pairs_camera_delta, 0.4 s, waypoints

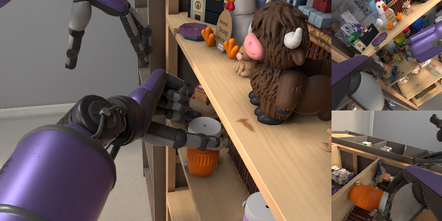R 84 39 776, 87 22 43, -27 -52 81, 56, tips 26 24 218, 26 136 220, 11 78 113, -18 73 100, -39 72 91. L -158 -141 878, 0 84 54, -99 9 -14, 168, tips 26 19 216, 37 -182 218, 7 -183 219, -22 -184 213, -49 -181 180. Camera 1532, 0 -84 -54

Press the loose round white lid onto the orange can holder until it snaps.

R: position x=-47 y=+3 z=-18 grip=+7 thumb thumb_x=+0 thumb_y=-5 thumb_z=+0 index index_x=+0 index_y=+7 index_z=+0 middle middle_x=+0 middle_y=-2 middle_z=+16 ring ring_x=+0 ring_y=-2 ring_z=+12 little little_x=+1 little_y=-3 little_z=+9 | L: position x=+0 y=+0 z=+0
